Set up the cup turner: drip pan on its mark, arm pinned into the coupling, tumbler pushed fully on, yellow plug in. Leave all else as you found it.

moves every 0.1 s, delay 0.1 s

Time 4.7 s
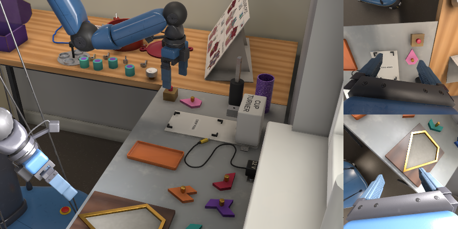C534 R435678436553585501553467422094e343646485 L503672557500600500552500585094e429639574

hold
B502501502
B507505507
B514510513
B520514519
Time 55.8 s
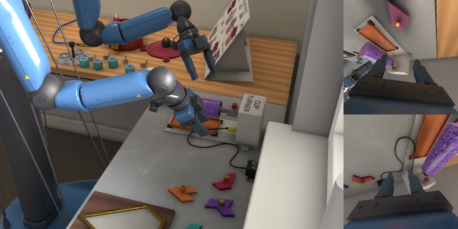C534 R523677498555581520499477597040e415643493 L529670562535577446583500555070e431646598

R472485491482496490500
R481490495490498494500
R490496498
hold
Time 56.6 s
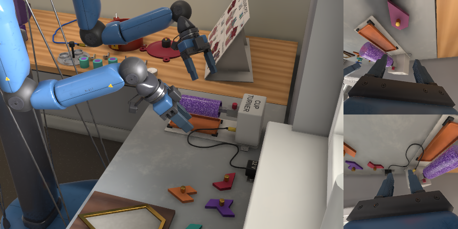C534 R513672495564577505493500600040e397646496 L529670562535577446583500555070e431646598

hold
hold
hold
hold
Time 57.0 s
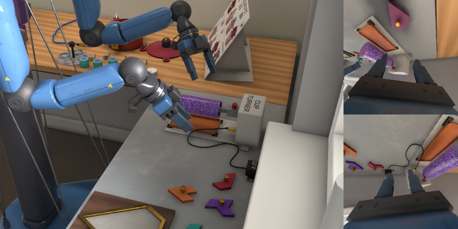C534 R512672495564577505493500600040e397646496 L529670562535577446583500555070e431646598

hold
hold
hold
hold
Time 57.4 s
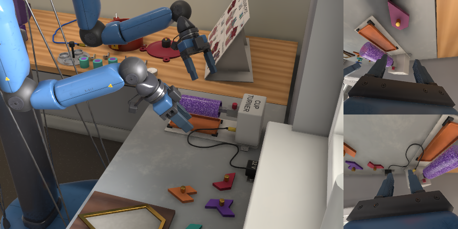C534 R512672495564577505493500600040e397646496 L529670562535577446583500555070e431646598

hold
hold
hold
hold
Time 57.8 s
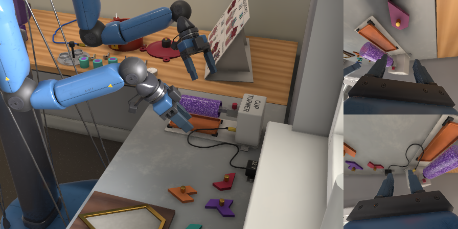C534 R512671495564577505493500600040e397646496 L529670562535577446583500555070e431646598

done
